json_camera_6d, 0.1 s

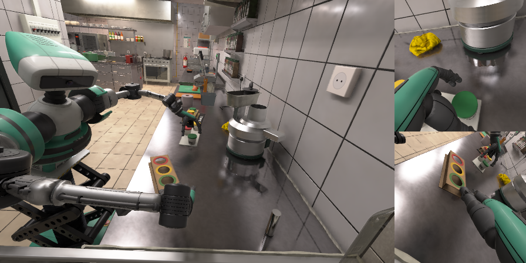R -63 246 510, -2 86 51, -5 -51 86, 30, tips 56 104 75, 27 143 97, 5 154 102, -18 145 97, -40 123 85. L -33 7 1028, 11 99 9, -88 14 -45, 93, tips 15 7 124, 24 -100 126, 6 -101 125, -10 -41 66, -21 -39 60. Base. Camera 1345, 7 -90 -43
{"right": {"position": [-0.063, 0.246, 0.510], "rotation": [-0.998, 0.014, -0.054, -0.054, -0.511, 0.858], "gripper": 0.030, "thumb": [0.056, 0.104, 0.075], "index": [0.027, 0.143, 0.097], "middle": [0.005, 0.154, 0.102], "ring": [-0.018, 0.145, 0.097], "little": [-0.040, 0.123, 0.085]}, "left": {"position": [-0.033, 0.007, 1.028], "rotation": [0.459, 0.029, -0.888, -0.882, 0.137, -0.451], "gripper": 0.093, "thumb": [0.015, 0.007, 0.124], "index": [0.024, -0.100, 0.126], "middle": [0.006, -0.101, 0.125], "ring": [-0.010, -0.041, 0.066], "little": [-0.021, -0.039, 0.060]}, "base": [0.000, 0.000, 0.000]}

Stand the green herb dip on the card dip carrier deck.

{"right": {"position": [-0.063, 0.246, 0.510], "rotation": [-0.998, 0.014, -0.054, -0.054, -0.511, 0.858], "gripper": 0.030, "thumb": [0.056, 0.104, 0.075], "index": [0.027, 0.144, 0.097], "middle": [0.005, 0.154, 0.102], "ring": [-0.018, 0.145, 0.097], "little": [-0.040, 0.123, 0.085]}, "left": {"position": [-0.026, 0.018, 1.039], "rotation": [0.459, 0.028, -0.888, -0.881, 0.138, -0.452], "gripper": 0.071, "thumb": [0.015, -0.005, 0.125], "index": [0.024, -0.089, 0.125], "middle": [0.006, -0.089, 0.125], "ring": [-0.010, -0.041, 0.065], "little": [-0.021, -0.039, 0.059]}, "base": [0.000, 0.000, 0.000]}
